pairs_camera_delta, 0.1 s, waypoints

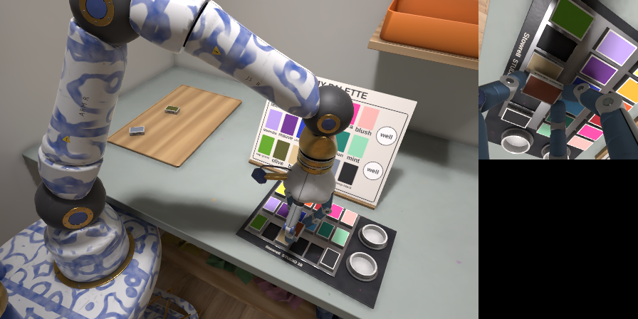R 121 120 632, -4 76 65, 53 -53 66, 31, tips 0 -46 147, 11 6 147, -11 6 147. Base. Camera 540, 4 -77 -64

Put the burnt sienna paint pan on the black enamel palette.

position x=+7 y=+9 z=-4 rotation rx=-0.1 ry=-0.6 rz=-1.1 grip=-14 thumb thumb_x=+0 thumb_y=+6 thumb_z=-1 index index_x=-1 index_y=-2 index_z=-1 middle middle_x=+2 middle_y=-3 middle_z=-1 | base forward=+0 left=+0 turn_left=+0.0
